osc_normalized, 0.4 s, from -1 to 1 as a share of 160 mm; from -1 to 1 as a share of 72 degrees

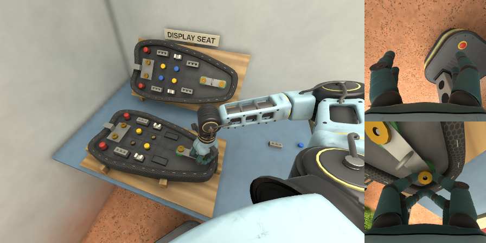R 313 -244 903, -8 0 -100, 0 -100 0, 21, tips 19 -19 131, 19 18 131, -19 7 128, -19 -7 128. L 63 318 485, 0 0 -100, 48 -88 0, 112, tips 19 66 131, 19 -66 131, -19 -66 131, -19 66 131. Base. Head -29 50. Camera 119 -38 1452, 56 -31 -77, -48 -88 0

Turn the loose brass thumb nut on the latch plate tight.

[0.014, -0.064, 0.000, -0.001, 0.001, 0.487, 0.45, 0.000, -0.077, 0.012, 0.000, 0.094, 0.022, 0.000, 0.060, 0.008, 0.000, -0.060, 0.008, 0.000, 0.000, 0.000, 0.000, 0.000, 0.000, -1.00, 0.000, 0.000, 0.000, 0.000, 0.000, 0.000, 0.000, 0.000, 0.000, 0.000, 0.000, 0.000, 0.000, 0.000, 0.000, 0.000, 0.000]
